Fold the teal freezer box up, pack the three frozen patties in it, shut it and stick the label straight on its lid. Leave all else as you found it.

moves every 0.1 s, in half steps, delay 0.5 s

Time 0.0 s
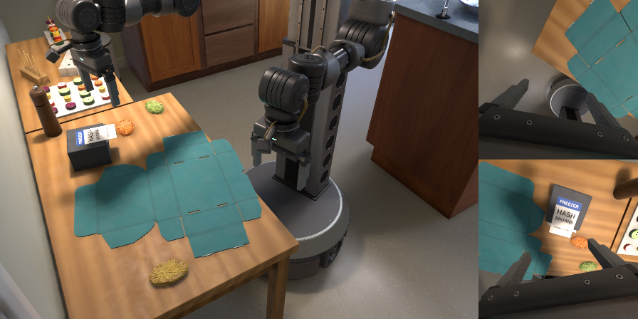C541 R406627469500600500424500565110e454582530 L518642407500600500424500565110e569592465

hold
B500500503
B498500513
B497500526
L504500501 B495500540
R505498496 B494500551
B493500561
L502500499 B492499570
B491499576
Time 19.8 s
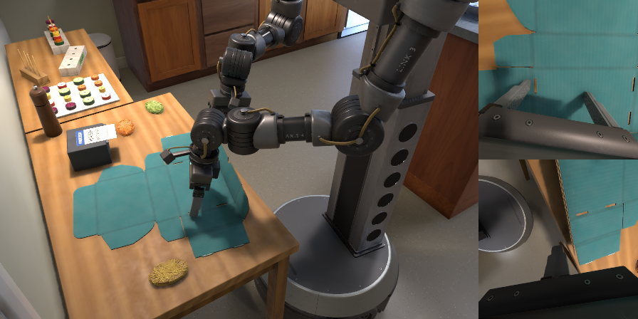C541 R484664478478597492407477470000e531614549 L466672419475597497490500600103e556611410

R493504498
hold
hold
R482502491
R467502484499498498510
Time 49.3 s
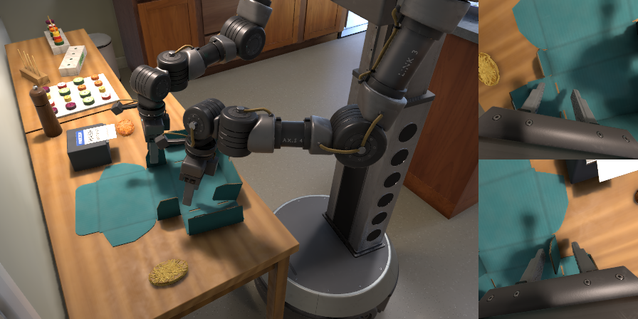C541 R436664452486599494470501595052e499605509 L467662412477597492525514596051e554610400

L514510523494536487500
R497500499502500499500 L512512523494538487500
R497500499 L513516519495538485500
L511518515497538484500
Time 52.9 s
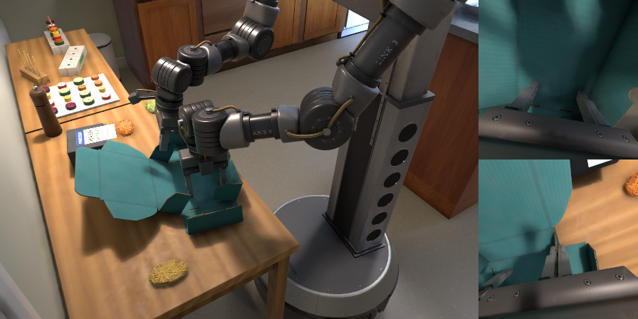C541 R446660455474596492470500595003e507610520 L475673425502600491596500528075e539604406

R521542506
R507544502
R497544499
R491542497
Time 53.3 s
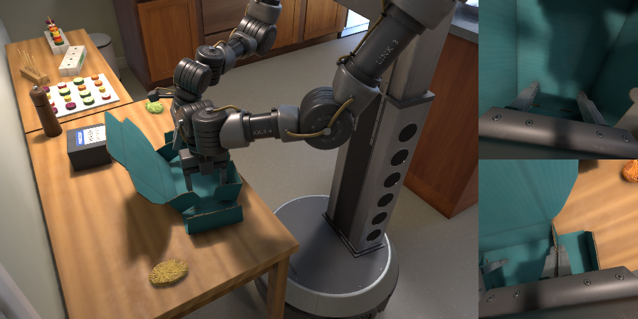C541 R453663457470595490470500595003e510612529 L475673425502600491596500528075e539603406

R488536496
hold
hold
hold
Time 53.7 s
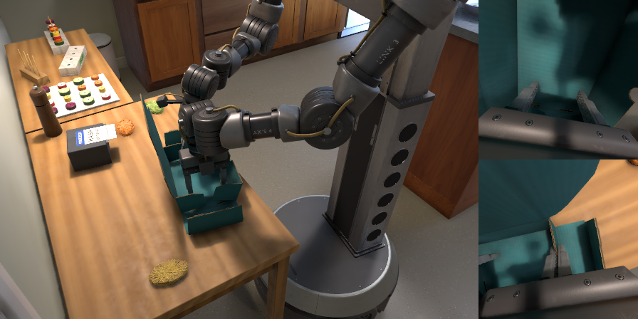C541 R457667458470595491470500595003e511612530 L475673425502600491596501529074e538603406

L501520496491498518500
L500514494484498533500
L500506494481498542500
L499498492481498544500
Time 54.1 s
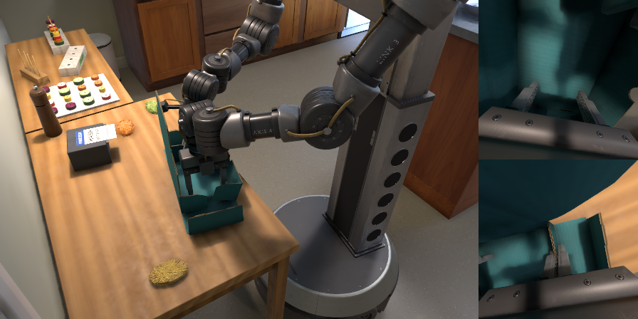C541 R457670458471595491469500595003e511612530 L475673425502600491596501529074e539603406

L499494492481498542500
L499488490482500540500
L499484490482500535500
L499480490485500530500
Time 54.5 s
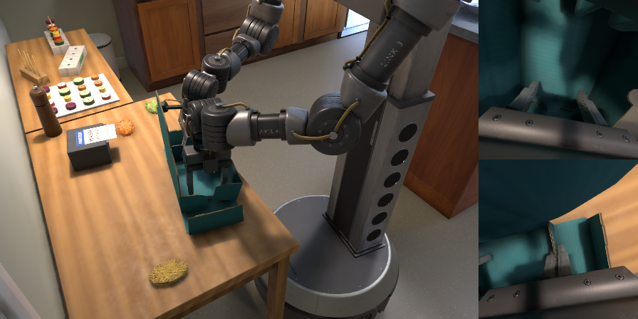C541 R457670458471595491469500595002e511612529 L475671425488598484594516529075e544606400

L500476494488500527500
L499472496491500522500
L499472498493500517500
L501472497493500511512
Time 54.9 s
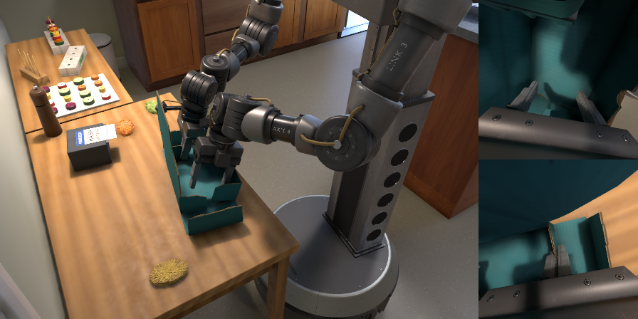C541 R456671458472595491469500595002e510612529 L475667424465590474587542527074e545603384

L501472497
L501472497
L501474496501498497500
L502476493502498493500
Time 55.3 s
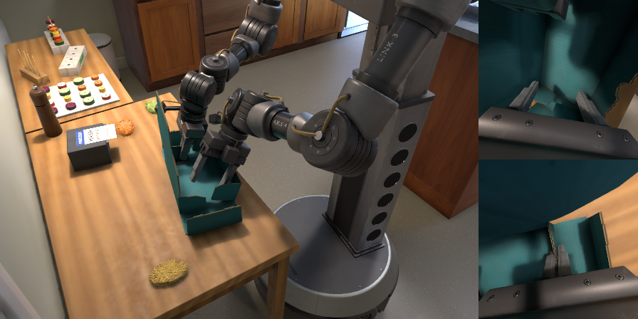C541 R455671458472595491469500595002e510612529 L475662423451581468579557523074e538596376

L501476491504500488500
L505480484507500483500
L507484477508500478500
L507492472509500476500
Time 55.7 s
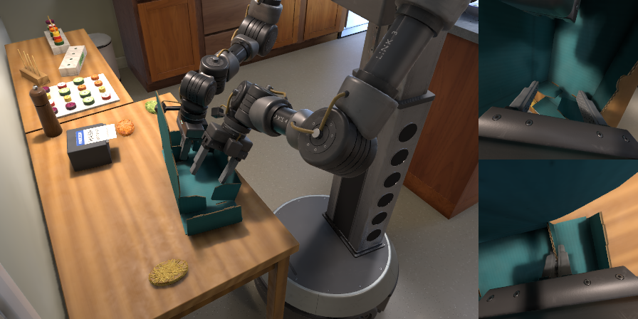C541 R455671458472595491469500595002e510612529 L476657422450580466578558523074e539595375

L506496473509500472500
L507504472511500469500
L508512474512498466500
L508518478513498464500
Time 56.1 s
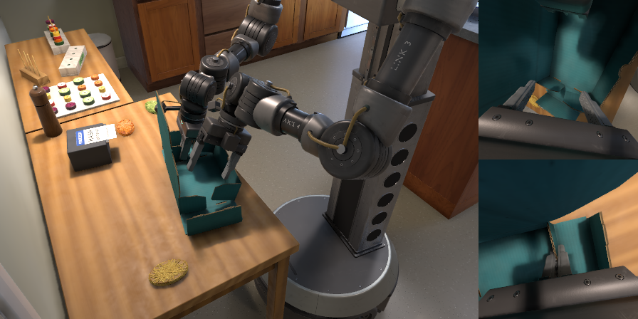C541 R455671458472595491469500595002e510612529 L477652419459586470584549525086e551603379

L504518486514500461500
L500518494513500464500
L496522499509500476500
L496528499
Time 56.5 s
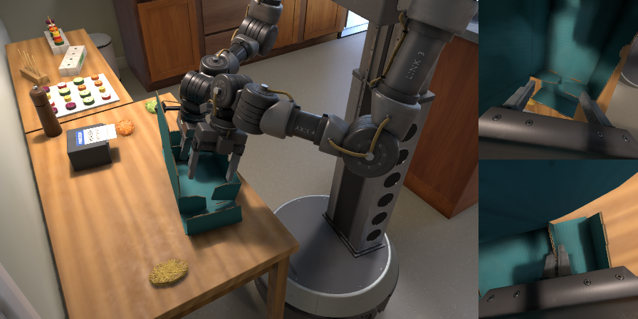C541 R455671458472595491469500595002e510612529 L479653414478595477592528528086e560611397

L493524498
L491524497500500500478
L488528496
L492532496
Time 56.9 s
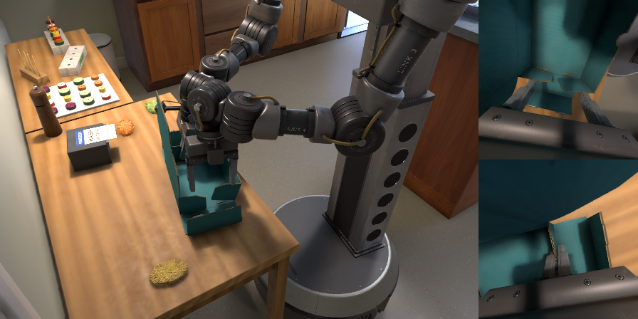C541 R455671458472595491469500595002e510612529 L480656412500599486595504530086e554610410

L497530499
L502524499
hold
L504524501
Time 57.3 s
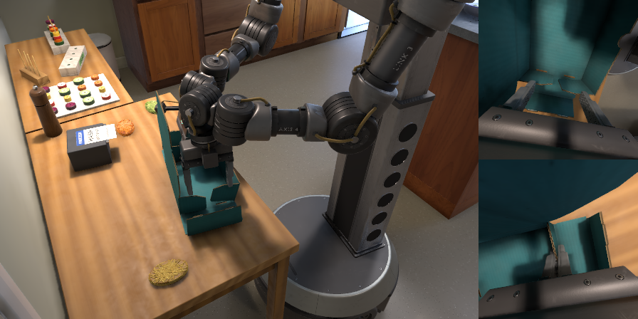C541 R455671458472595491469500595002e510612529 L478658412502599487596501529078e551609410

hold
hold
R497502499500500500500
hold
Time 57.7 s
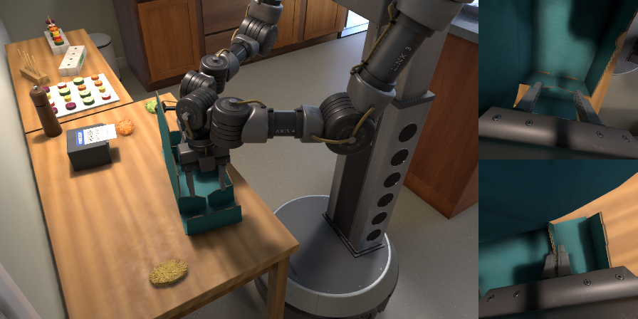C541 R455671458472595491469500595002e510612529 L477659412502599487596502529063e550609409

hold
hold
hold
hold
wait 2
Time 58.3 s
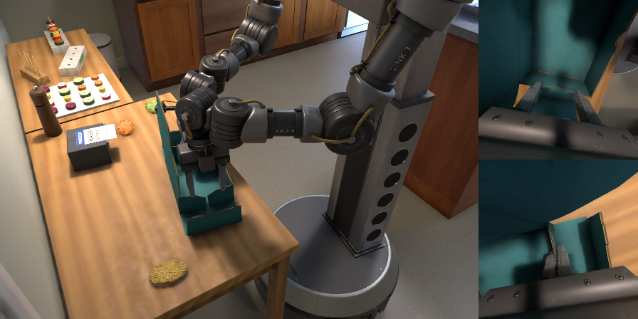C541 R455671458472595491469500595002e510612529 L477659412503599487596501529063e550609409

R497502499500500500518
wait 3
R500500500
R500500500
R500498500
R498488501
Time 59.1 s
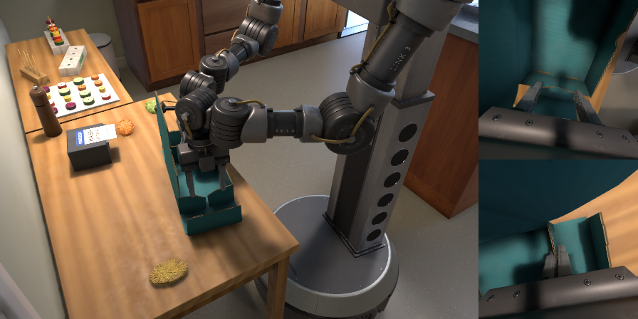C541 R455671457472596491469500595018e510612529 L477659412503599487596501529063e550609409

R501470502
R503438501499500503500
R504416507497500503534
R504416530495500504500
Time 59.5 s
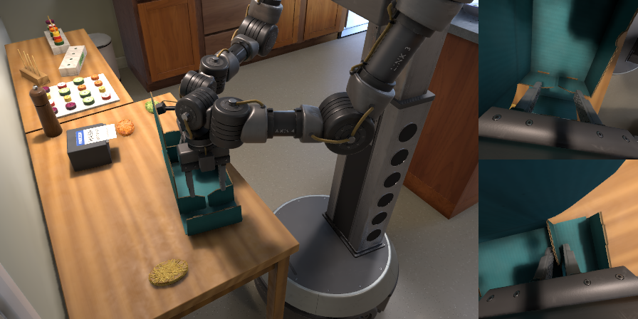C541 R455670458472595491469500595020e510612529 L477659412502599487596502529063e550609409

R500442557496500501500
R495482578497500497500
R488524578496500493500
R488566551496500487500
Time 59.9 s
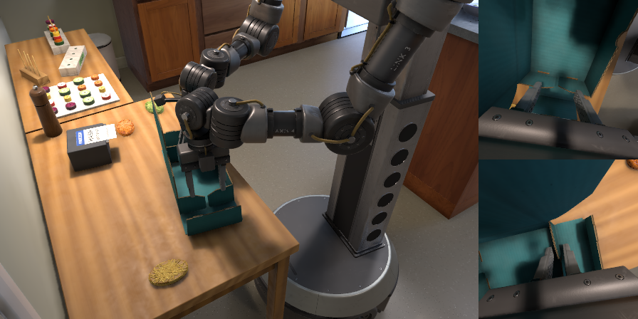C541 R456660458470595489469501595020e512612530 L477659412502599487596502529063e550609409

R487588519497500484500
R489586499499500477500
R494566496499500477488
R499544496
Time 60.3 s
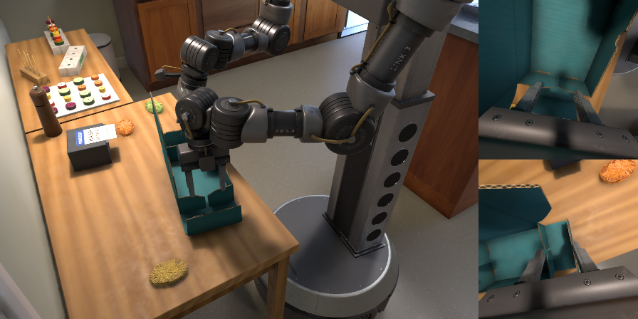C541 R455654471472595486469504595054e524615533 L477659412502599487596502529063e550609409

R502528499500500494500
R498514501
R497506499
hold
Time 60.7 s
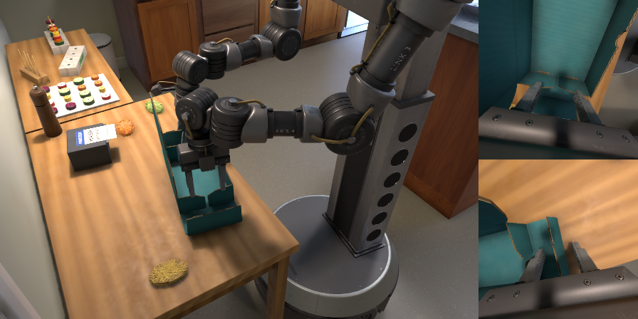C541 R454669473485598484469511595054e527615523 L477659412502599487596502529063e550609409

hold
hold
hold
R494506487498498501500
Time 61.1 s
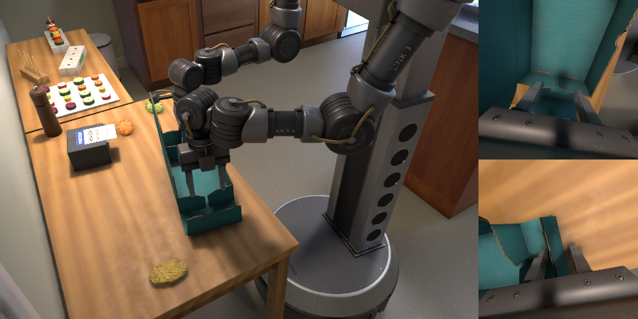C541 R454672473487598484470511595042e526614522 L477659412502599487596502529063e550609409

R491508473
R491508467498496501500
R496508470
R498502482
R499496485494500502500
R497486484490510508500
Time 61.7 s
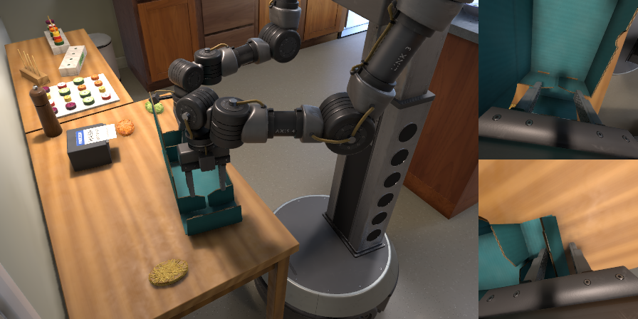C541 R454672473487598485470511595043e525614522 L477659412502599487596502529063e550609409

R497476486484522516500
R497470484479530520500
R499468484477530520500
R501466478477530518500
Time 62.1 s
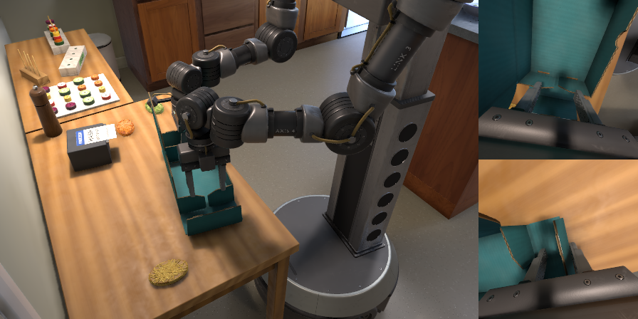C541 R453672470488598486469510595044e524614521 L477659412502599486596502529063e550609409

R502464474476530517503
R502462463474532517500e510500530
R504462454472530516519e504500524
R504464450472530516500e504500511
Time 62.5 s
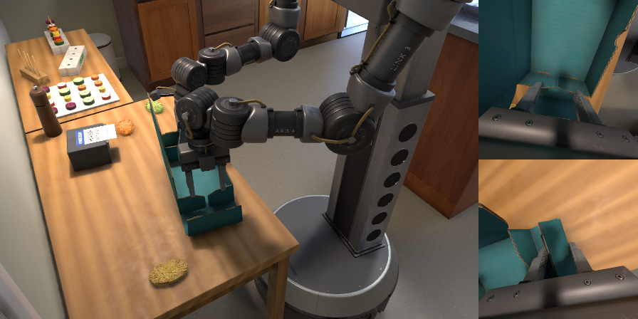C541 R452668469475595480482516597044e528615528 L477659412502599486596502529063e550609409

R504466456471530514516
R504470461470528517500
R505476471469528515500
R508490478469528515500
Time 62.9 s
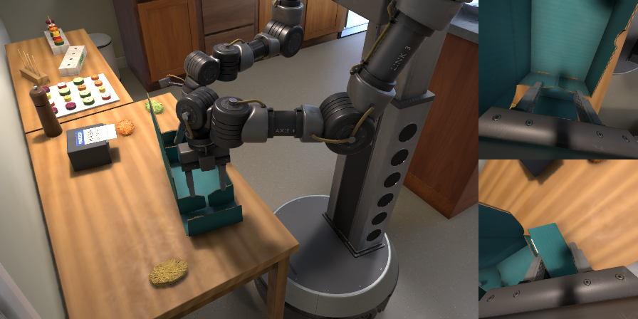C541 R452660465459587473499529596055e529615535 L477659412502599486596502529063e550609409

R509504484469526515500
R509510490478516510500
hold
hold
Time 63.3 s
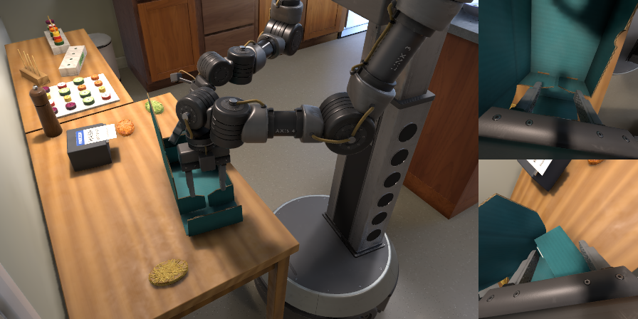C541 R453654458444576467512546588079e533615534 L477659412502599486596502529063e550609409

R499500498500502500471
hold
hold
hold
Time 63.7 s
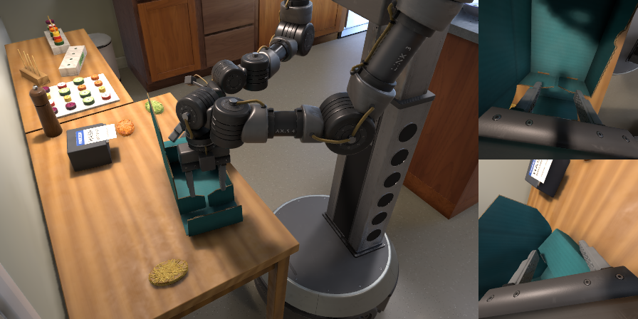C541 R454654456434566464519561577079e540615533 L477659412502599487596502529063e550609409

hold
hold
hold
hold
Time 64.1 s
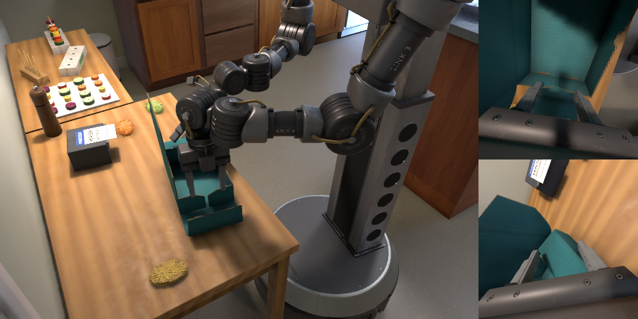C541 R454654456433566465520561577059e540615532 L477659412502599486596502529063e550609409

R497506497507496502500
R497510497514492504500
R497512497519490506500
R497514497519490506500
R498514494519490506500
R496516493519490506500
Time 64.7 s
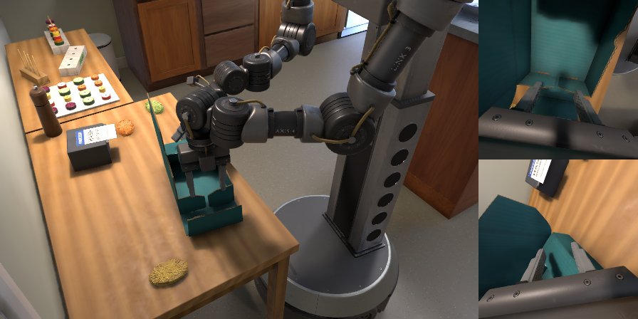C541 R454654456433566465520561577050e540615532 L477659412502599486596502529063e550609409

R495514491519490506500
R494514494519490506494
R496514495518490504500
R494514496520490504500
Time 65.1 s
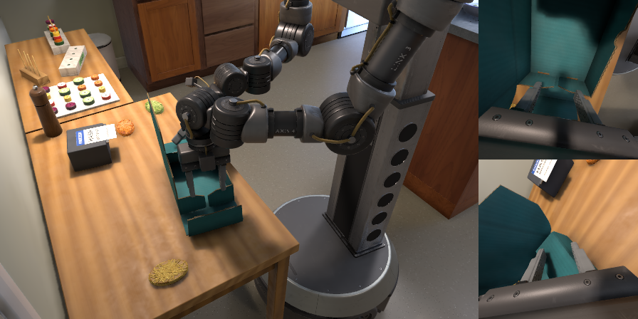C541 R454656456433567468512552584050e538615531 L477659412502599486596502529063e550609409

R494516494521490506500
R492516496521488506493
R491520497523484505500e473500503
R487522498525478504490 L504524501
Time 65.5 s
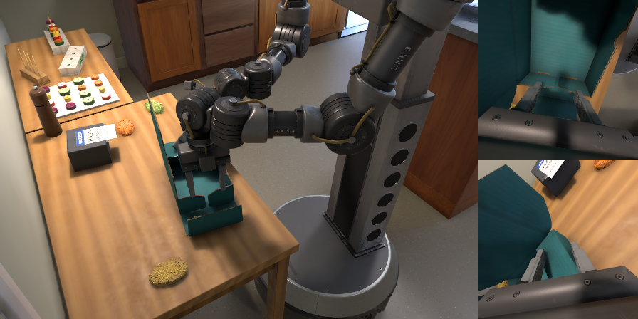C541 R454658455432567472504541591044e535615528 L477659412502599487596502529063e550609409

R485524501527476506500
R485526499527474506490
R484526501527472506491
R483528499527474506500
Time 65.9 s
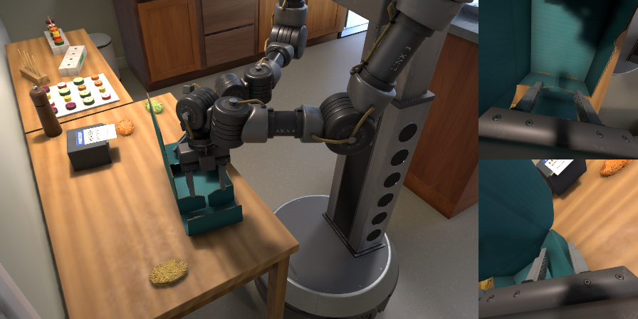C541 R453661454431568476495528596037e531615526 L477659412502599487596502529063e550609409

R484526501520484504500
R487520504511494501500
R489514506
hold
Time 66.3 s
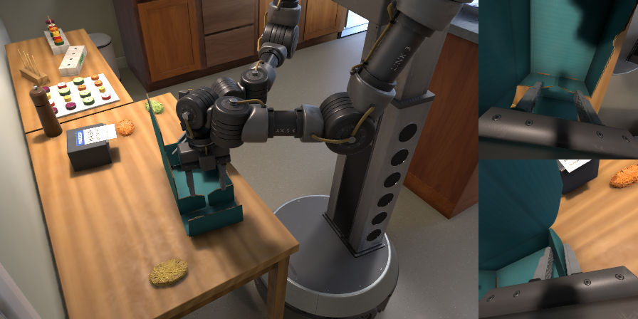C541 R451664454432569477478511597020e526615529 L477659412502599487596502529063e550609409

hold
hold
hold
hold
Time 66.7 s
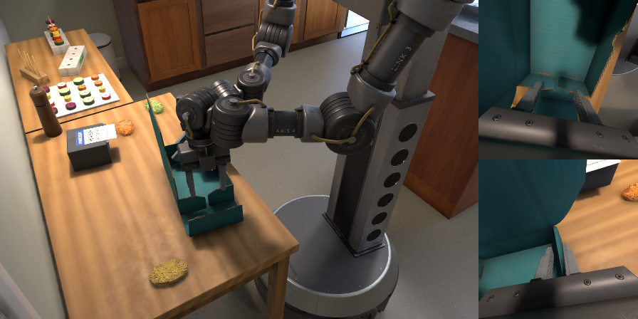C541 R450666453433570476467501594019e523615530 L477659412502599487596502529063e550609409

hold
hold
hold
hold
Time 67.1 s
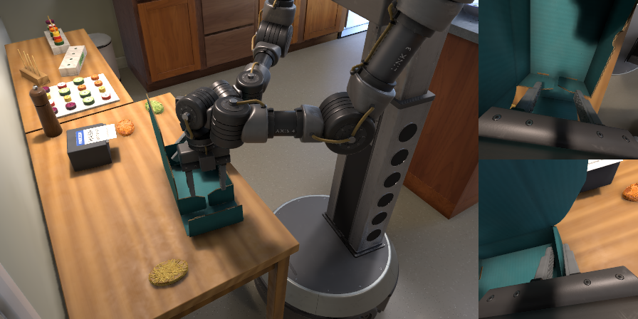C541 R450667454433570476467501594019e523615529 L477659412502599487596501529063e550609409

hold
hold
R491504510511500502497
R489504512519496506496
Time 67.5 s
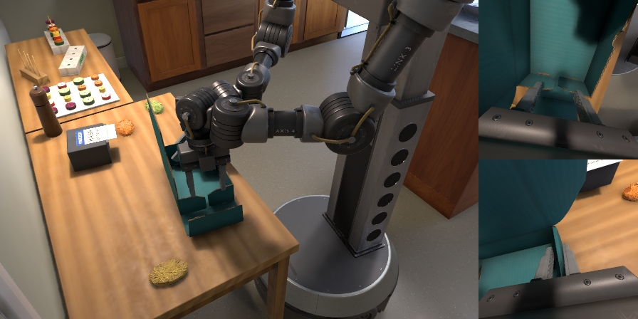C541 R450667454433570476467501594019e523615529 L477659412502599487596501529063e550609409

R491508511
R491514511
R491524510
R491534510504504501500
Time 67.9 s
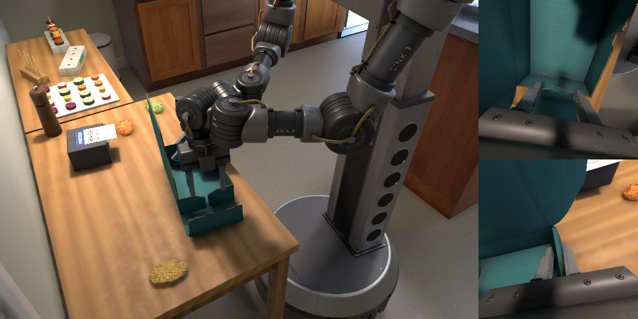C541 R449667454433570476467500594019e523615529 L477659412502599487596501529063e550609409

R491542511511504502500
R490544514518502504500
R490546514523502507500
R490544514522502508500
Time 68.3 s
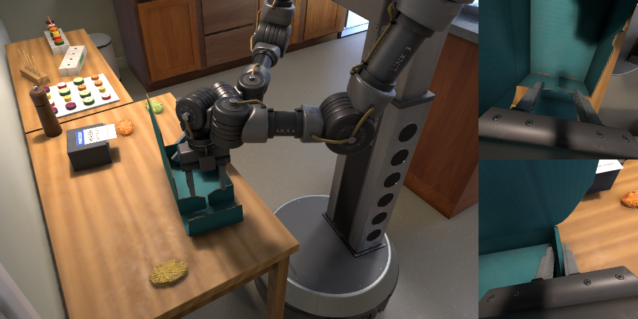C541 R449667454432570479464493593017e522614528 L477659412502599487596502529063e550609409

R491542511515500508500
R490540508508500506507
hold
hold
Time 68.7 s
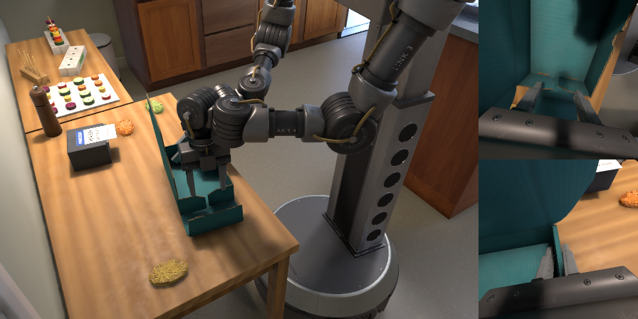C541 R449668455431570483465487593017e521614525 L477659412501599487596502529062e550609409

hold
hold
hold
R490520501487502506500 L504504499
